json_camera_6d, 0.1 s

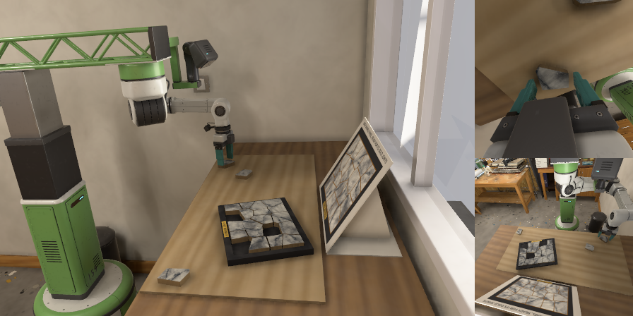R -52 5 1616, 7 93 36, -45 35 -82, 75. Base. Camera 605, -7 -93 -35
{"arm": {"position": [-0.052, 0.005, 1.616], "rotation": [0.891, 0.099, -0.443, -0.449, 0.349, -0.823], "gripper": 0.075}, "base": [0.000, 0.000, 0.000]}

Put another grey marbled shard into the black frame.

{"arm": {"position": [-0.051, 0.011, 1.618], "rotation": [0.891, 0.099, -0.443, -0.448, 0.349, -0.823], "gripper": 0.075}, "base": [0.000, 0.000, 0.000]}
